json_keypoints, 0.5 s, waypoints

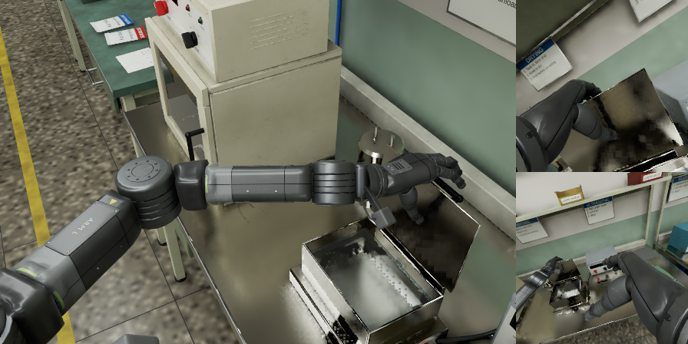R 318 -73 499, 42 64 -64, 86 -50 8, 96, tips 15 -12 123, 21 106 124, 4 106 125, -13 107 122, -28 104 102. L 751 217 264, 58 -14 -80, -81 1 -59, 79, tips 15 -2 125, 21 -95 126, 4 -97 125, -12 -98 122, -28 -99 105. Camera 205 -239 907, 31 69 -65, 90 -44 -5
{"right": {"points": [267.4, -149.7, 576.3, 268.1, -44.4, 494.6, 368.4, -101.9, 503.7], "thumb": [14.9, -12.0, 123.1], "index": [21.1, 105.6, 124.2], "middle": [3.9, 106.3, 125.3], "ring": [-12.6, 106.7, 121.6], "little": [-28.1, 104.3, 102.2]}, "left": {"points": [682.0, 233.7, 360.4, 711.3, 217.0, 235.1, 791.5, 216.5, 293.0], "thumb": [15.2, -1.8, 125.4], "index": [21.0, -94.7, 125.9], "middle": [4.1, -96.6, 125.3], "ring": [-12.4, -98.1, 121.5], "little": [-28.1, -98.9, 105.2]}}

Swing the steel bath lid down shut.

{"right": {"points": [267.5, -149.6, 576.3, 268.3, -44.3, 494.6, 368.6, -101.8, 503.8]}, "left": {"points": [653.0, 232.8, 354.3, 680.4, 216.4, 227.0, 766.0, 215.6, 290.0], "thumb": [15.3, 4.0, 124.4], "index": [20.9, -97.5, 124.9], "middle": [4.1, -97.5, 125.2], "ring": [-12.5, -97.9, 121.6], "little": [-27.8, -97.7, 106.5]}}
